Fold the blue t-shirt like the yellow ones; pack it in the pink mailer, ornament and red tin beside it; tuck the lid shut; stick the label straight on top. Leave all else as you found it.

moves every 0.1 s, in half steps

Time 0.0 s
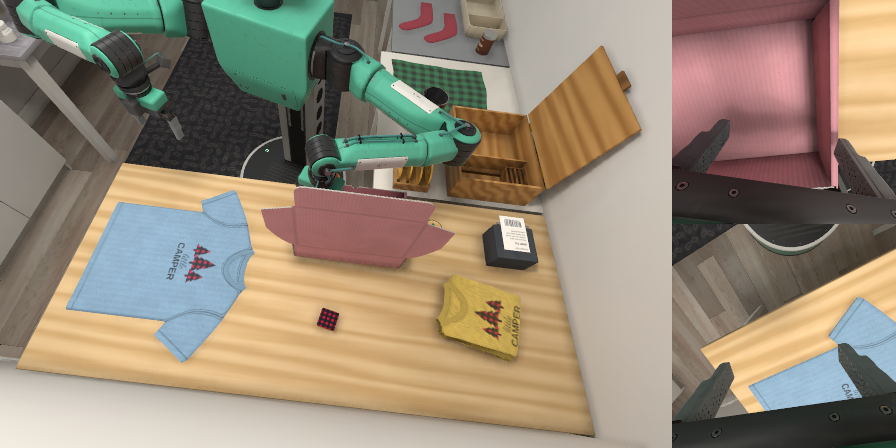C563 R390664403500600500592500461110e318623462 L500691364501600500408501539110e588649395

R499502503 L499500503
L499500503 B501496502
B503487507
B505476514
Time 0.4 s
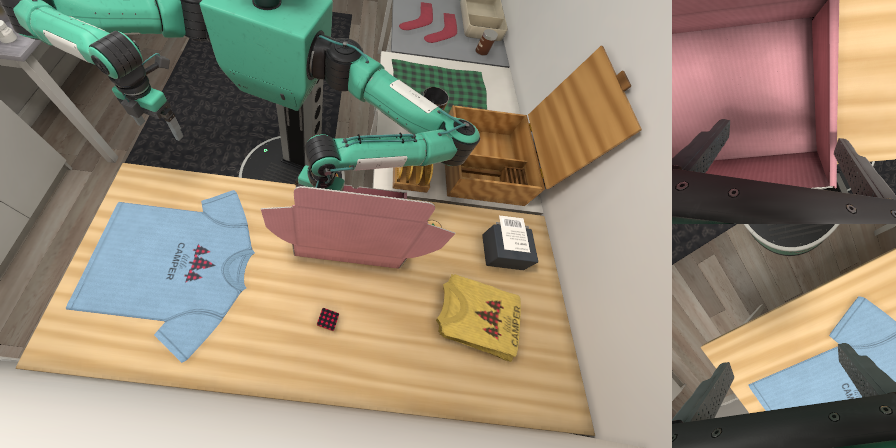C563 R388664402499600500593501462110e316623461 L499691365500600500407500537110e587649396

B508465520
B511455526
R500500504 B513448530
B514443534
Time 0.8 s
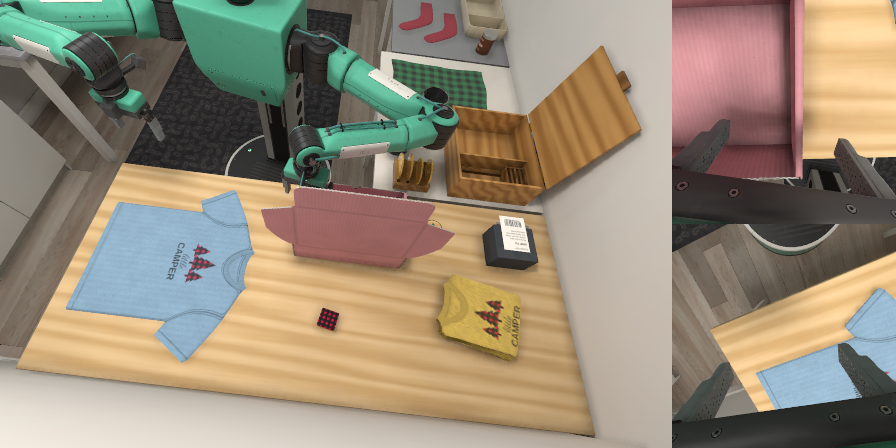C563 R375664400500600500595500470110e301623453 L489691371501600500404501530110e576649409

B515439536
B515437537
B515438536
B514442534
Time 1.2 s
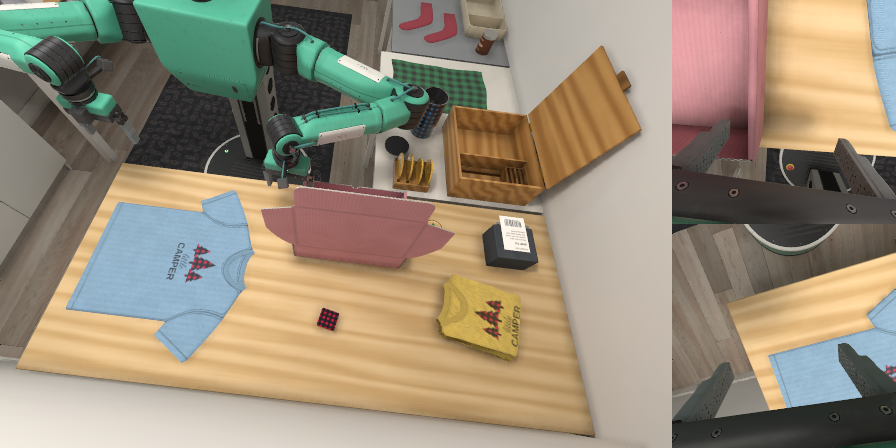C563 R360664395500600500598500481110e280623439 L476690379501600500402501519110e559649426

B512447530
B510454526
B508464521
B506475515
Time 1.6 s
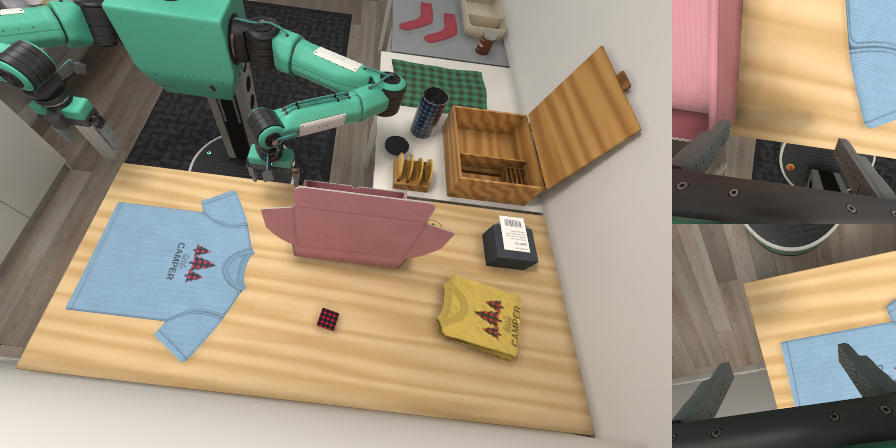C563 R349665390500600500599500488110e266623428 L466690383501600500401501512110e544649437

B503487508
hold
hold
hold
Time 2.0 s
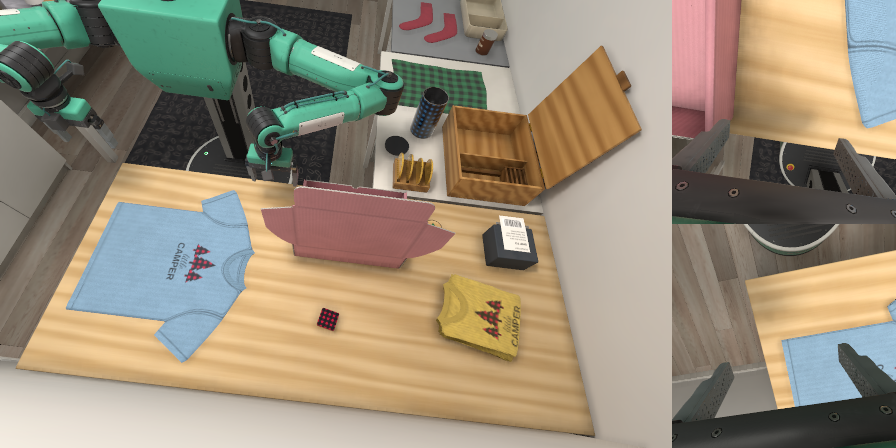C563 R349664390500600500599500489110e263623425 L467691383501600500401501511110e542649438

hold
hold
hold
hold
hold
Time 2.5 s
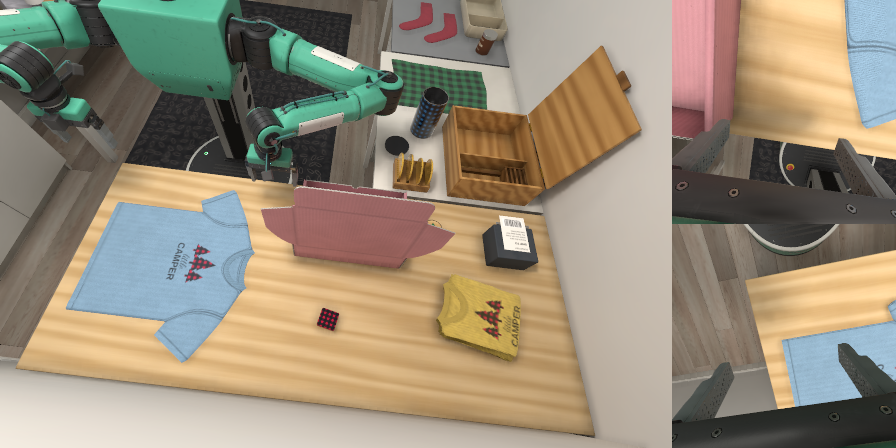C563 R349664389500600500599500489110e263623425 L466691383501600500401501511110e542649438

R498504496500504500500 L493500499500496500500
R496506486500510500494 L483498492500490500494
R495506476500516500500 L475494485500484500500
R495508469500520500492 L468492479500478500492
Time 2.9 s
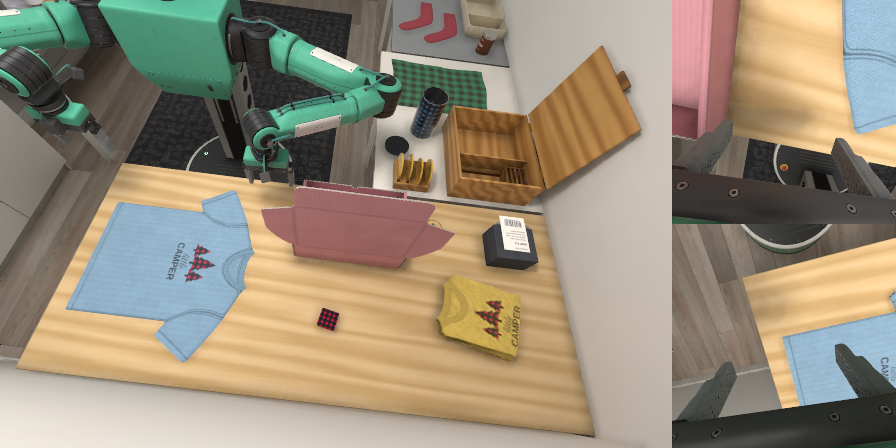C563 R348665386499600500598501482104e264624425 L463690381501600500400501504104e540649435

R494510463499526498500 L461494472500474500500
R494512454497530499495 L456494467500470500495
R493516451498532501500 L456494463500470500500
R493518452500532500495 L458496462498470501495
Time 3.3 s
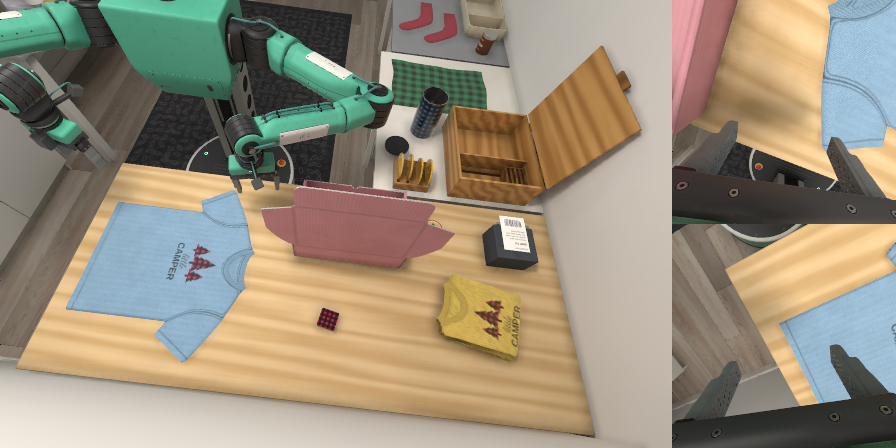C563 R347668376499600500592501461094e266625423 L455688374501600501402501482094e533649424

R495518452499532498500 L459496459498468501500
R494518450499530498495e525512478 L461496459500468500495
R494520450498530501500 L464498455500470500500
R494522450498532501495 L469500453498470501495e452500447
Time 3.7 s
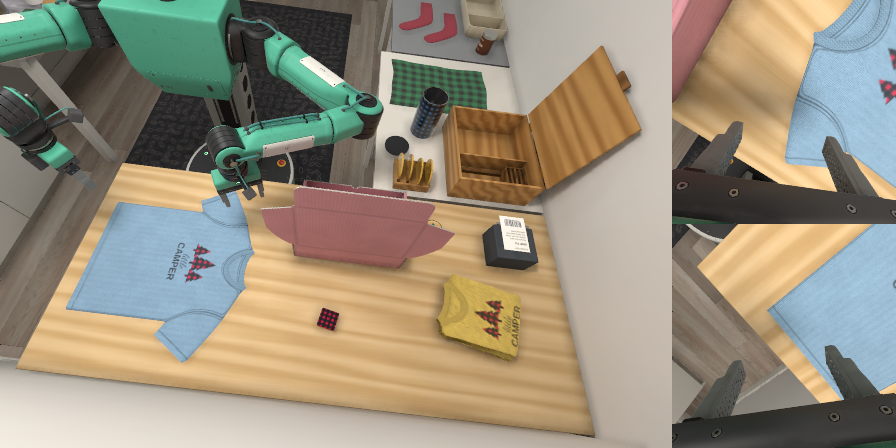C563 R346672365500600500581500441084e269626420 L447688364500600501408501460084e525649414

R494524450500532500500 L473500451498468501500e451498452
R494524448499532498496 L477498449500468500496e450502455
R494526448497532499500 L482500447500468500500e449504455
R495528445498532501495 L487502444497468499495e450504459
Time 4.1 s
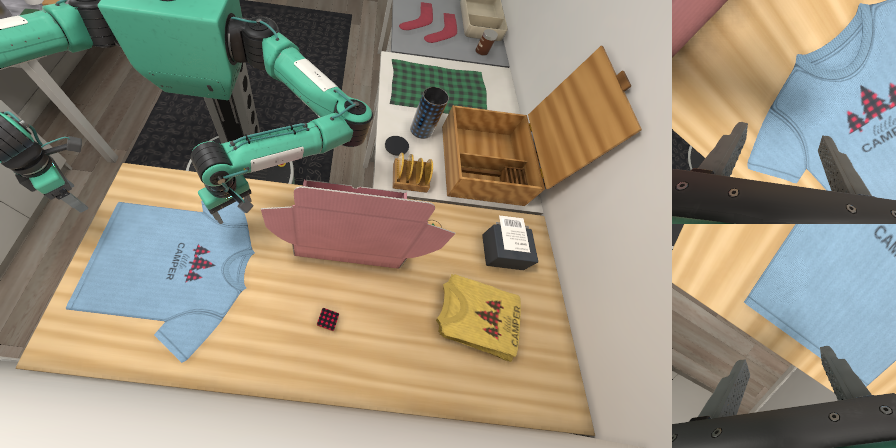C563 R344677353500600500564500423075e273628416 L442688352500600501421501439075e517648407

R495528445498530501500 L488506441497470499500e448506458
R495528447500530500496 L490510441498470501496e445510457
R495532447500532500500 L489514439498468501500e444510460
R495534447497532499496 L489518439500468500496e441508459
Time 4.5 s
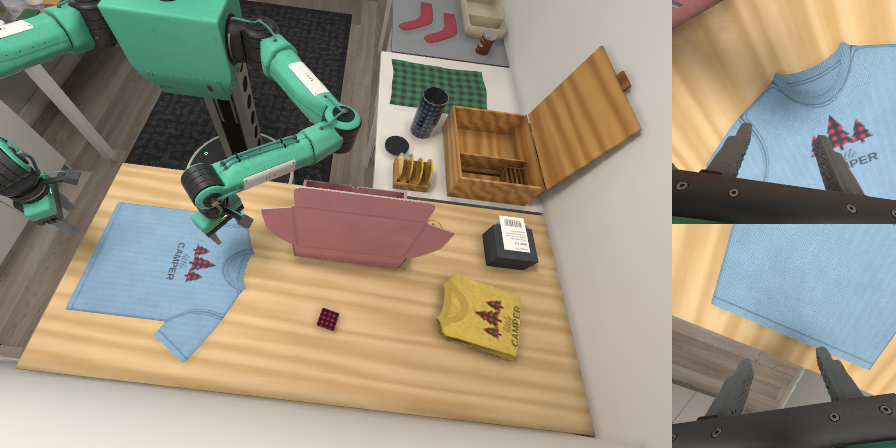C563 R343684340500600501544501410066e280631412 L439690338500600500438500422066e510648401

R495534447497532499500 L490520436500468500500
R494538450500530500497 L489524434497470499497
R495538452500530500500 L489528434497470499500
R497540451498532501496 L489528434498468501496
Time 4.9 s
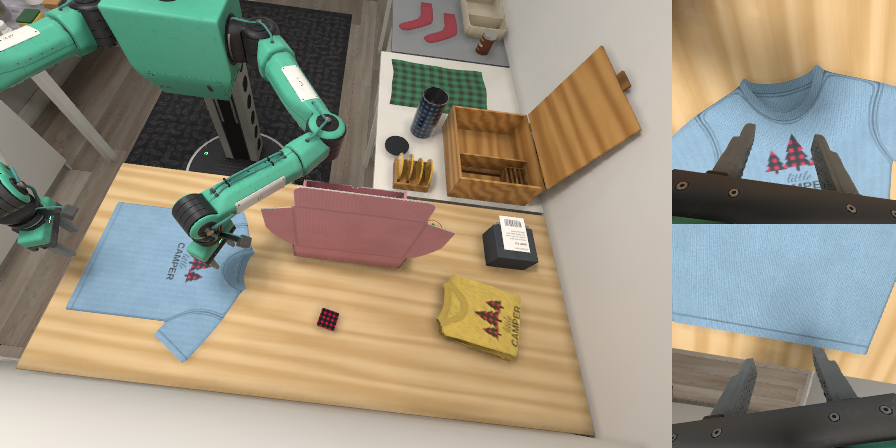C563 R342691328500600501522501402059e287635407 L437695323500600501458501409059e500649395

R497540451498532501500 L491528434498468501500
R495540452498530501500 L492530435499470498500
R496536458497526499500 L491530442499474498500
R497530466497524499497 L491526451498478501497
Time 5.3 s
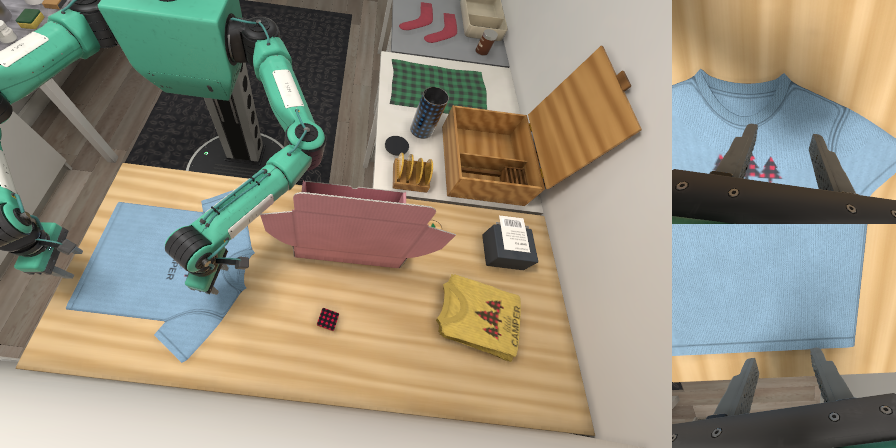C563 R341700317500600500499500400055e296640403 L435701309501600501479501402055e487652389

R499524478500518500500 L495518465498482501500
R499516487500512500500 L498512477497488499500
R498508496498506501500 L498506492497494499500
L498502501
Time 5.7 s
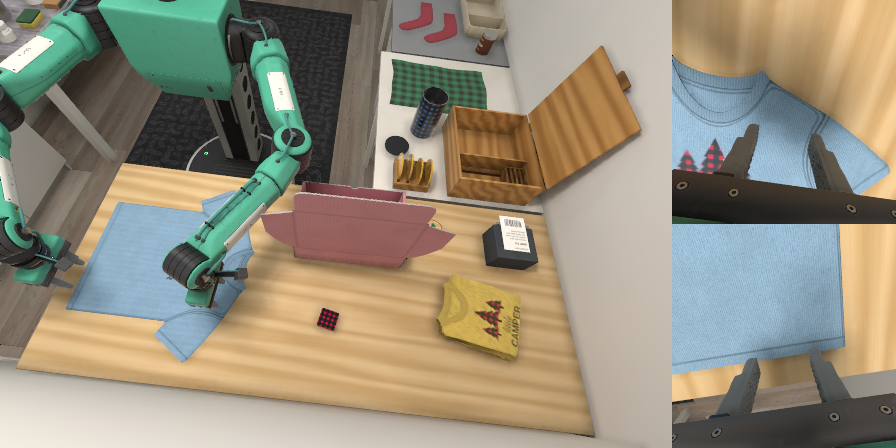C563 R341704313500600500489500401052e301643401 L435704302500600500489500401052e480653387

hold
hold
Le458498491
L498500505e457482487
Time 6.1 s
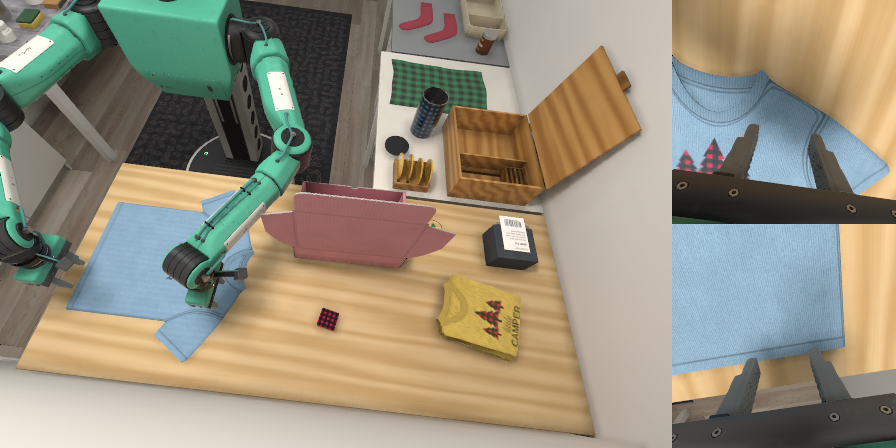C563 R341704313500600500489500401052e301643401 L435704302500600500489500401052e480652387

Le457472487
Re543516489 Le453468489
Le450468488
Le448474489
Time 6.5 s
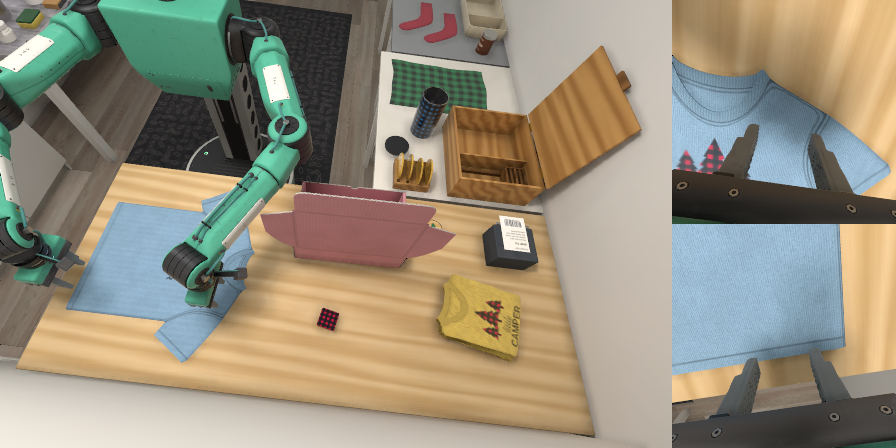C563 R341704313500600500489500401052e301642401 L435704302500600500489500401052e480642388

Le446478488
Le444482488
L503498505e440484486
Le439488486
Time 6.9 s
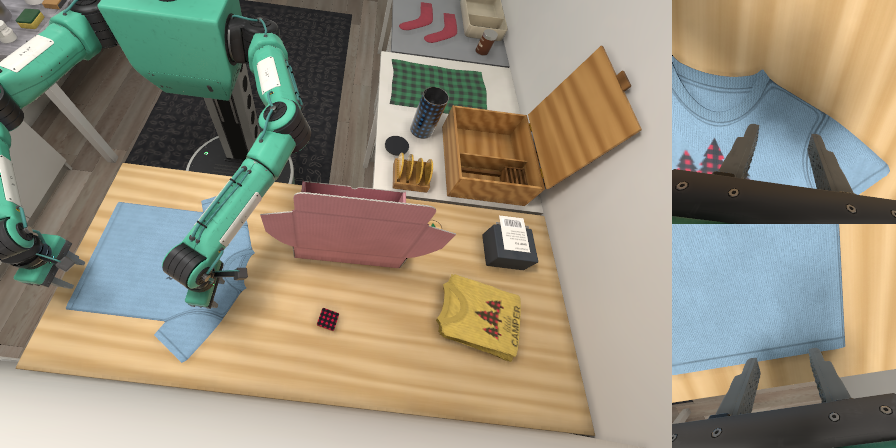C563 R341704313500600500489500401052e301642401 L435704302500600500489500401052e477632388

L500498504e437492487
L500500504e436500485
Le436506485
Le436510485
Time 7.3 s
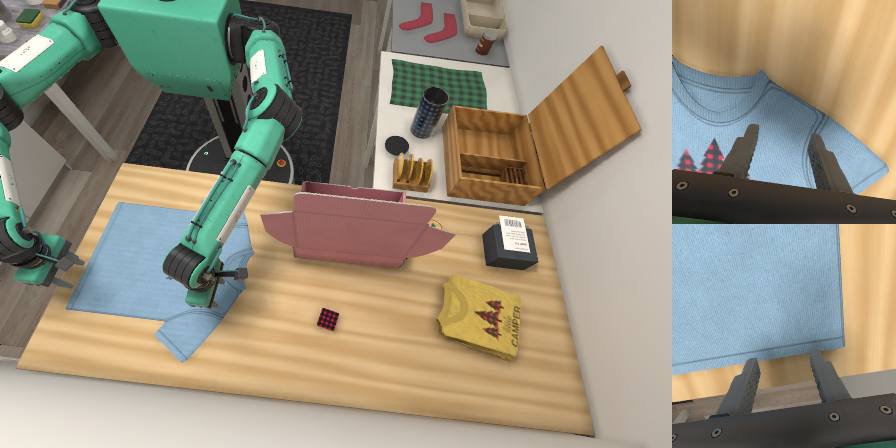C563 R341704313500600500489500401052e301642401 L435704302500600500489500401052e472623389

Le440518486
hold
hold
hold
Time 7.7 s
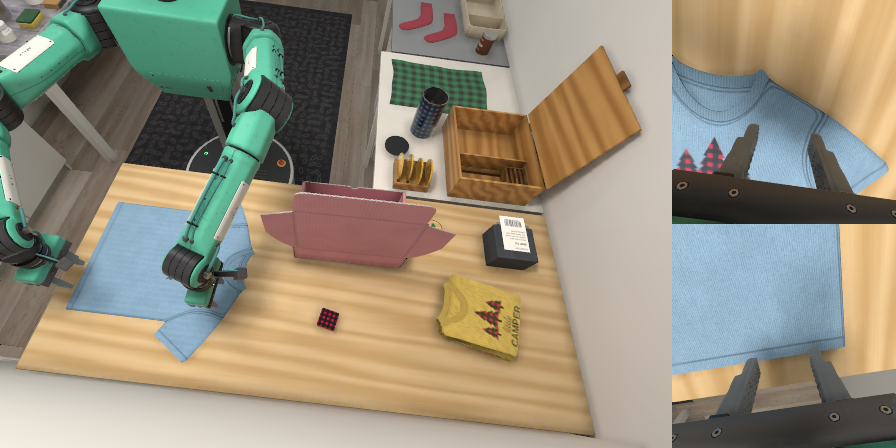C563 R341704313500600500489500401052e301642401 L434704302500600500489500401052e468619389

R499508503 L504508505
R497516503 L505516506
R496524502 L505524506e483568477
R495530503 L507530506e488574479
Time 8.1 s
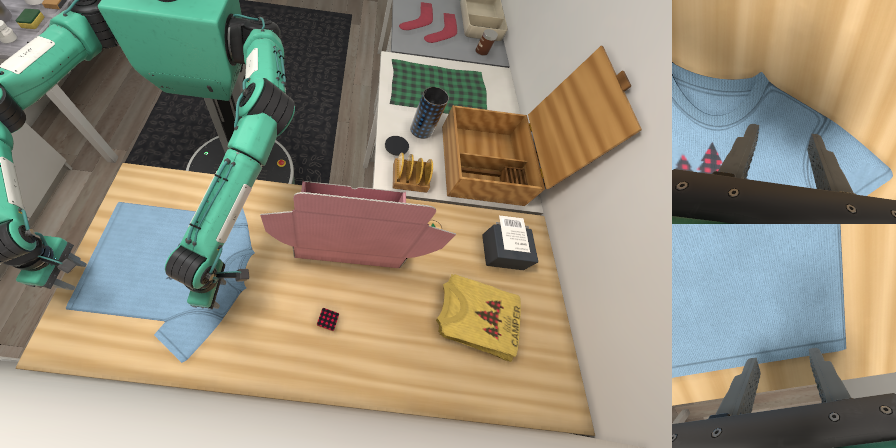C563 R341706312500600500489500401052e302644401 L435707302500600500488500401052e469622389

R496534502 L510534507e487578477
R495532503 L507532506e484576481
R495526504 L507526506e478568481
R495518504 L504518505e473558484
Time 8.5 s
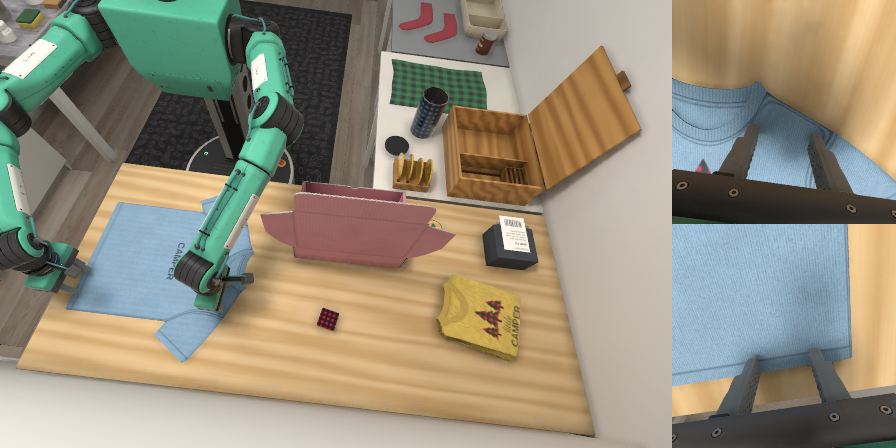C563 R340713312500600500489500401052e302647400 L437714302500600500489500401052e473629388

R497510503 Le469550486
hold
hold
hold
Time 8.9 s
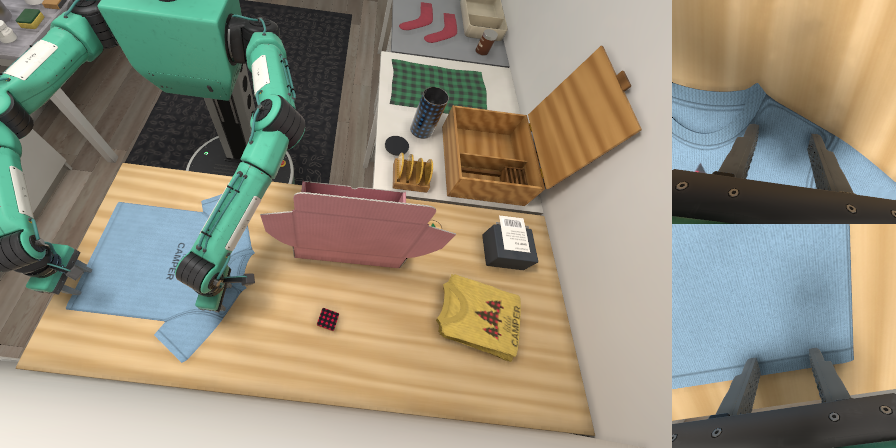C563 R340715311500600500489500401052e303648400 L437715302500600500489500401052e474630388

hold
hold
R499498507 L501500506
hold
R499500507
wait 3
R499502507 L500502504
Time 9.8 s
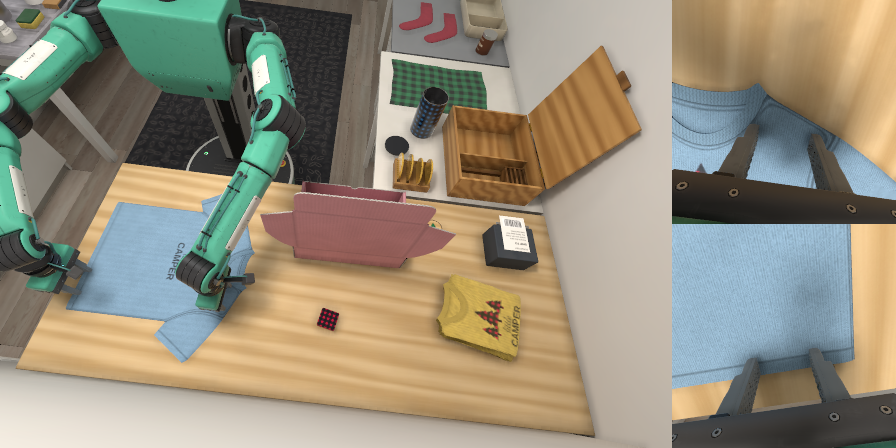C563 R340714312500600500489500401052e302648400 L437715303500600500489500401052e474630388

R499506507 L500506504
R498508505 L500506504
R498508505 L501506506
R499506507 L501506506
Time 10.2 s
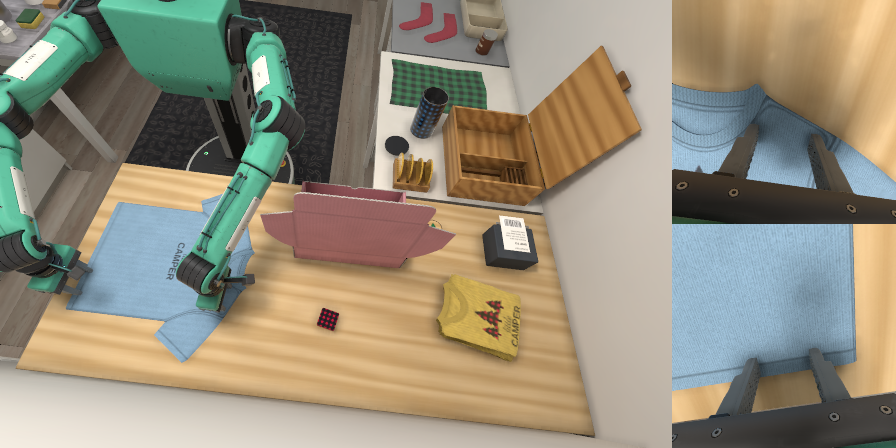C563 R339716312500600500489500401052e302648400 L437716303500600500489500401052e474631387

R499506507 L500508504
R500508504 L500508504
R500508504
R500510504
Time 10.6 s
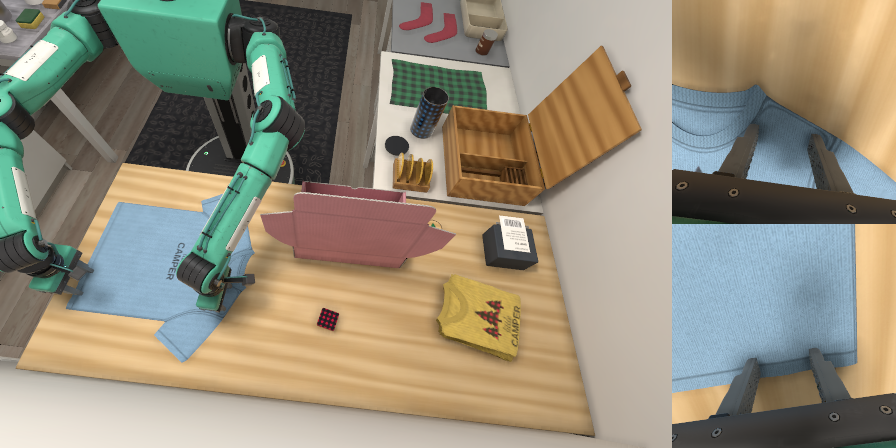C563 R339716312500600500489500401052e303649400 L437716303500600500489500401052e474631387

hold
hold
R501508506
hold
R500508504500500500490 L500508504500500500490
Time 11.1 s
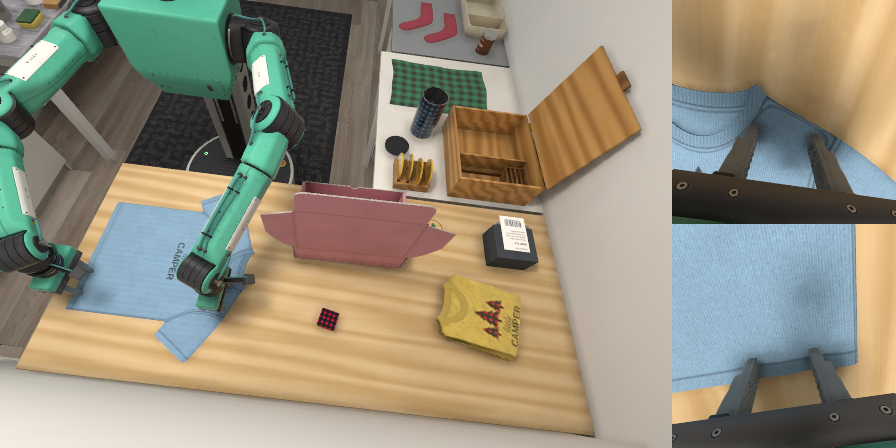C563 R339717312500600500489500401052e303649400 L437716303500600500489500401052e474632387

R500508504500500500490 L501506506500500500490
hold
R499508507500500500503 L502508504499500498503
R499508507500500500495 L502506504499500498495
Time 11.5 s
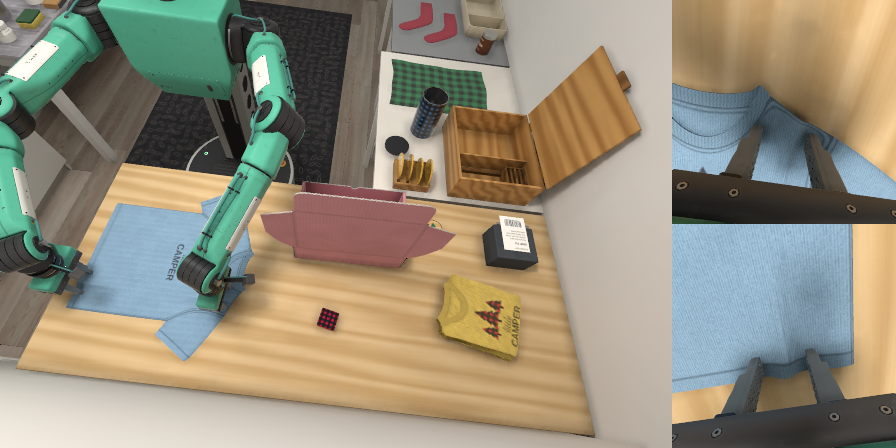C563 R339717312500600500489500401045e303649400 L436716303500600500489500401045e474631387

hold
hold
hold
R499506507500500500492 L502508504500500500493
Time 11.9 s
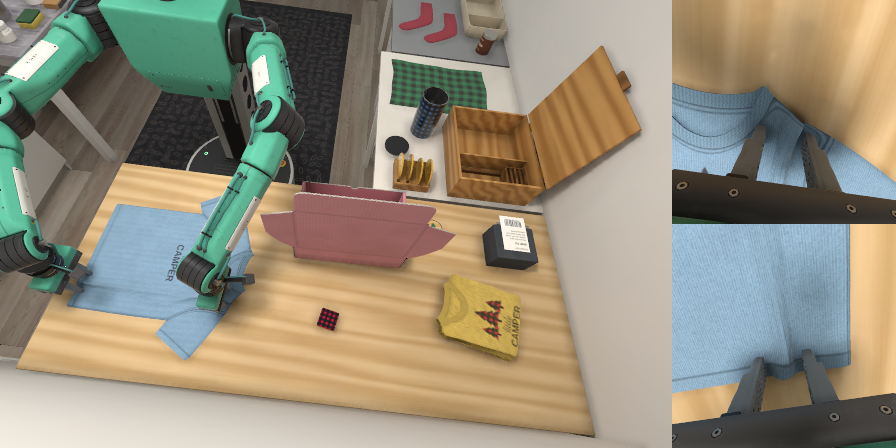C563 R339717312500600500489500401038e303649400 L436716303500600500489500401038e474631387

hold
R500508504500500500494 L502506504500500500493
hold
R501508506500500500493 L502508504499498498493
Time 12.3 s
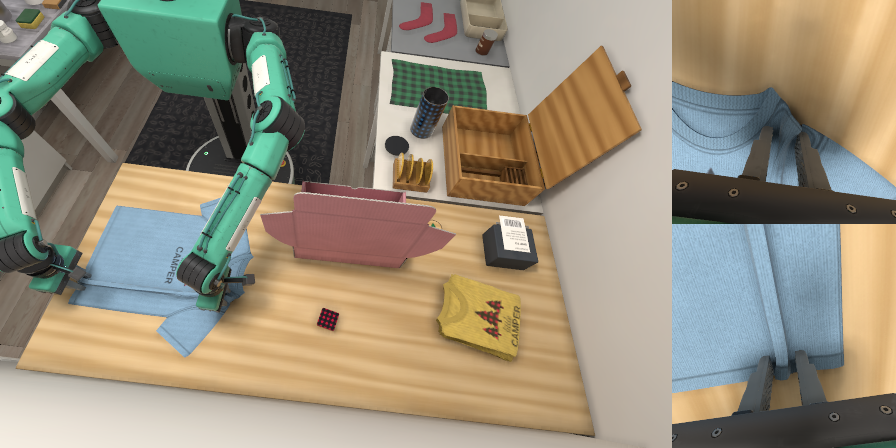C563 R339717312500600500489500401024e303649400 L436716303500600500488500401025e474632387

hold
R499508507500500500492 L501506506500500500493
hold
R498508505502500499496 L502508504500500500496
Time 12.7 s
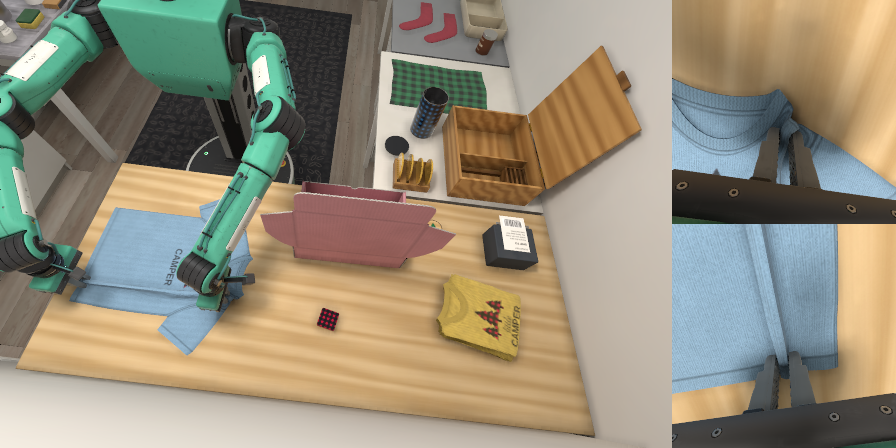C563 R340717312500600500489500401011e303649400 L436716303500600500489500401012e474631387

hold
R499508507500500500500 L502506504
hold
hold
